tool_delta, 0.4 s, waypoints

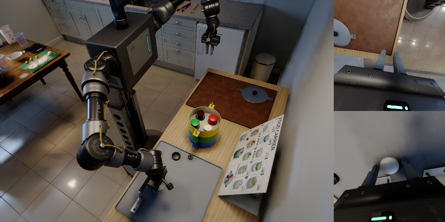R -110 993 369, 0 100 0, -48 0 -88, 63. L 235 721 1150, 0 100 0, -83 0 55, 22. Base. Camera 1013, -5 75 66, 100 7 0

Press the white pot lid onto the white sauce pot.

R500500502500500500460 L500500500 B500500500
